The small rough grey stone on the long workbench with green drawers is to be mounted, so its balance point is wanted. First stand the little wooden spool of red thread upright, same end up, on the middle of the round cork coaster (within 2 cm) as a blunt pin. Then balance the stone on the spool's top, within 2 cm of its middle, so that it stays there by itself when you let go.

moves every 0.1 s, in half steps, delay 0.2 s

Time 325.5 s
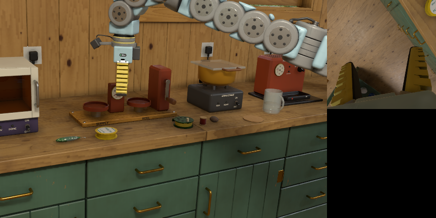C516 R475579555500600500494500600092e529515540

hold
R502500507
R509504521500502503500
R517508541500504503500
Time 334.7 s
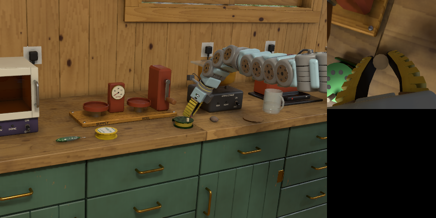C516 R534633679461590520546501589023e584565616

hold
R500500500500500500493
hold
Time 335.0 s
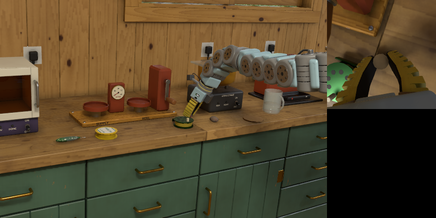C516 R534633679461590520546501589023e584565616

hold
R502488501
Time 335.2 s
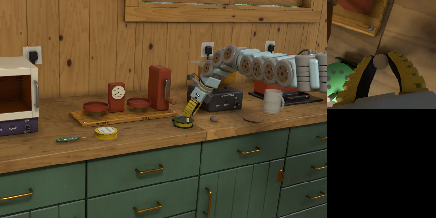C516 R534632679461590520546501589023e584565616

R504472501
R520456501500502500500e517500493
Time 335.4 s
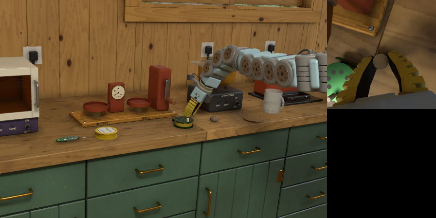C516 R534632679461590520546501589023e584564616

R541450501500504500500
R568466504500508500500
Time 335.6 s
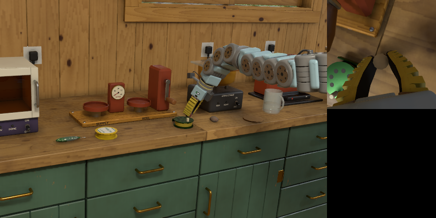C516 R534628679460590520546500589023e586564615

R587480507498512499500
R601494506498514499500
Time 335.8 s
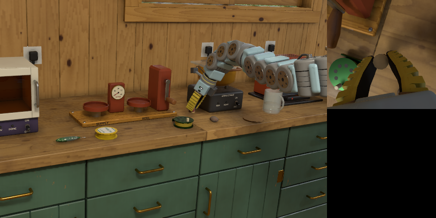C516 R540623679461589522548500588023e591566613

R601498506498514499500e582522492
R601504506498516499500e583522493
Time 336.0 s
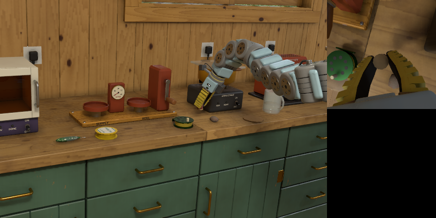C516 R550621680462590523553500585023e599568612

R598500509499518502500e594526502
R598502506499518502500e606534510
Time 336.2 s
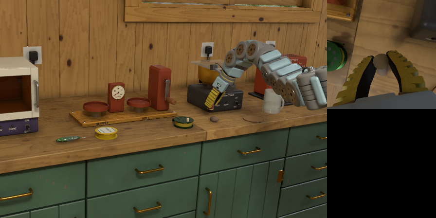C516 R562621681464590526558500582023e608570611

R598504506500516500500e606536513
R595506503499514502500e600528507
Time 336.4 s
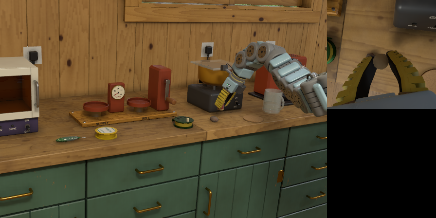C516 R572621682466590528563500577023e620574612

R595504506497514503500e588514502
R590504507497512500500e575512502
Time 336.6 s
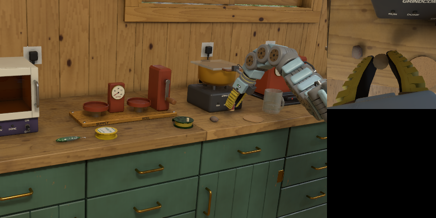C516 R583621682468590531568499573023e631577612

R577506506498510499500e564516500
R561508503500506500500
